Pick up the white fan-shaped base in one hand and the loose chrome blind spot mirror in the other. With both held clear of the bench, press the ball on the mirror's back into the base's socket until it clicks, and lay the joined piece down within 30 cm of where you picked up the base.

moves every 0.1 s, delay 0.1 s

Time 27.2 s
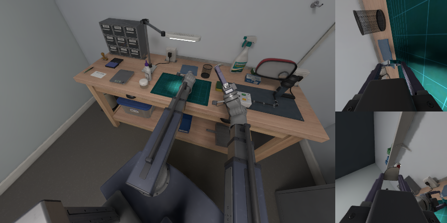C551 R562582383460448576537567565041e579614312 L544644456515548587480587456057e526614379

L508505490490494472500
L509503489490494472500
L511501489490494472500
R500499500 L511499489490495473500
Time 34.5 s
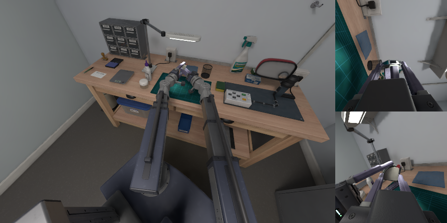C551 R527614436457501590583540540041e553614354 L530614439554499584498400500057e493614361

R498498505
R497498506
R497498507
R496498508
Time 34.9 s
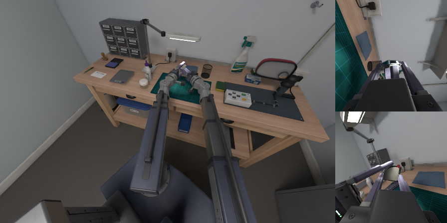C551 R526614437457501590583540539041e552614355 L529614440553499585499400500057e493614362

hold
hold
hold
R499498502
R501498499
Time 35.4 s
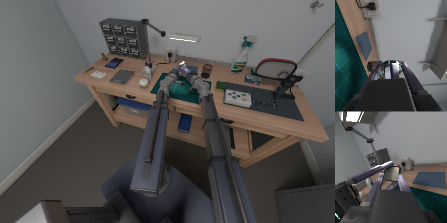C551 R526614437457501590583540539041e552614356 L529613440553499585499400500057e493614362

R502498497
R502498496
R502498496
R502498496
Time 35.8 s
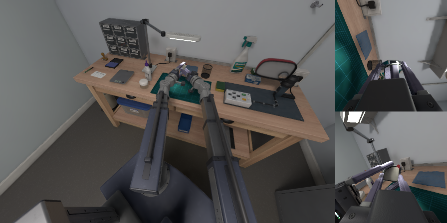C551 R526614436457501590583540540041e553614355 L530614439554499584498400500057e493614361

R502498497
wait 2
R501498498501500500510
R501498498501500500506
L500499500
